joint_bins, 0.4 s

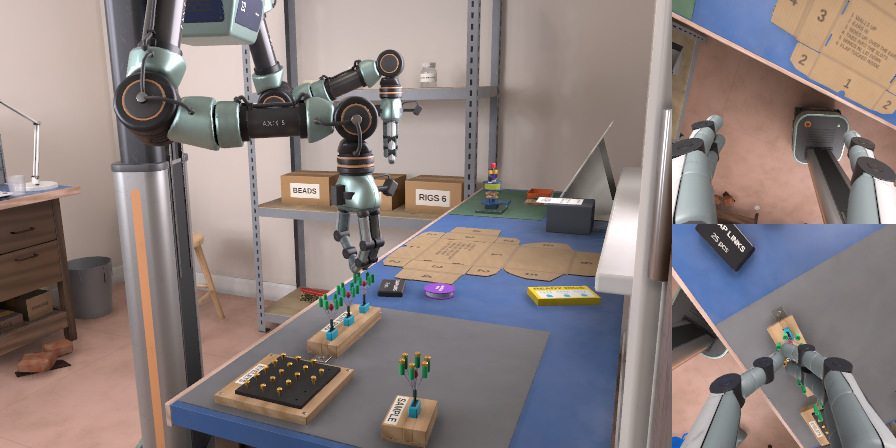R joints -13 22 106 22 -91 54, 348 -338 106, 0 0 -100, 67 -74 0, 0, tips 0 -8 146, 12 5 146, -12 8 147. L joints 3 18 110 19 -111 96, 420 313 209, 0 0 -100, 0 -100 0, 126, tips 0 75 145, 12 -74 147, -12 -74 147. Torso joints 830. Base. Camera 383 -1301 389, -7 97 -22, 100 6 -3

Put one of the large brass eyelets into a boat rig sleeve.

128 127 127 127 129 128 0 128 128 128 128 128 128 128 128 128 128 128 128 128 128 128 255 128 128 128 128 128 128 128 128 128 128 128 128 128
